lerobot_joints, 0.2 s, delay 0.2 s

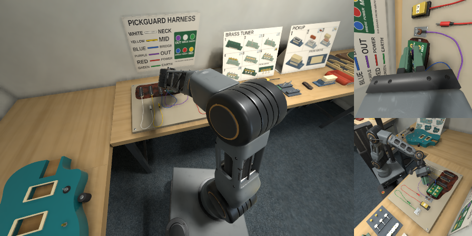R joints -32 15 102 -63 43 -38, 568 182 94, 76 -24 -61, -64 -45 -62, 8. Torso joints 353. Base. Camera 14 170 493, 61 3 -79, 4 -100 0
{"j1.pos": -31.8, "j2.pos": 14.7, "j3.pos": 102.5, "j4.pos": -63.1, "j5.pos": 42.6, "j6.pos": -37.7, "grip.pos": 9, "t1.pos": 352.5, "forward.pos": 0.0, "left.pos": 0.0, "turn_left.pos": 0.0}

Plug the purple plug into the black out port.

{"j1.pos": -25.3, "j2.pos": 23.0, "j3.pos": 81.6, "j4.pos": -15.9, "j5.pos": 52.5, "j6.pos": -49.1, "grip.pos": 0, "t1.pos": 352.5, "forward.pos": 0.1, "left.pos": 0.0, "turn_left.pos": 0.0}
